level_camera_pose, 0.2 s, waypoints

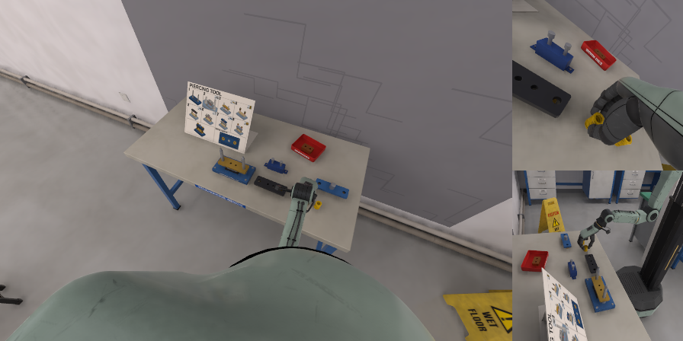R 211 872 482, 0 100 0, 51 0 86, 19, tips 20 38 149, 30 76 150, 8 76 150, -13 48 73. Base. Camera 1713, 0 81 59, 100 0 0
R553718370500600500551500586019t500500500i500500500m500500500r500500500 B500500500

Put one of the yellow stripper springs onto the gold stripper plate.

R552711371500600500550500587004t501514496i499493498m500493497r500501497
